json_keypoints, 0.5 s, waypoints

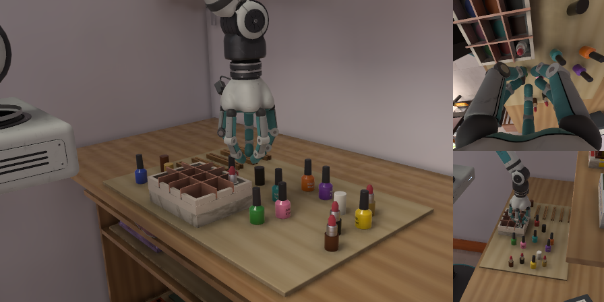R 508 -64 995, 0 1 -100, 50 -87 0, 25, tips 0 -20 147, 19 -6 146, 12 17 147, -12 17 147, -20 -7 147. Base. Camera -29 -739 1270, 56 78 -30, 80 -59 -5
{"arm": {"points": [507.8, -65.2, 1114.6, 496.8, -44.9, 994.8, 519.3, -83.8, 994.5], "thumb": [0.0, -20.1, 146.5], "index": [19.2, -6.4, 146.3], "middle": [12.0, 16.9, 147.0], "ring": [-12.2, 16.7, 146.8], "little": [-19.6, -6.5, 146.8]}, "base": [0.0, 0.0, 0.000]}

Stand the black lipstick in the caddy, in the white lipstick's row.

{"arm": {"points": [559.2, -235.9, 1081.2, 548.1, -216.5, 961.3, 570.1, -254.4, 961.2], "thumb": [0.0, -19.9, 146.5], "index": [19.1, -6.3, 146.2], "middle": [12.1, 17.2, 146.2], "ring": [-12.0, 16.8, 146.8], "little": [-19.3, -6.6, 146.8]}, "base": [-0.2, -0.2, 0.000]}
